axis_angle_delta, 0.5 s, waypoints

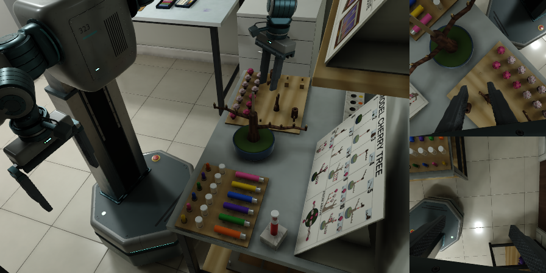R 382 -399 288, 0 0 -100, 0 -100 0, 128. L 552 260 177, -6 -15 -99, -93 38 0, 39. Camera 950 -577 868, -46 54 -71, 82 55 -11

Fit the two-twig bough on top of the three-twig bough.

right position: 0.0 0.0 0.0; rotation: -0.82 -0.56 -0.08 0.1
left position: -6.7 18.4 -6.0; rotation: 0.08 0.06 1.00 18.6
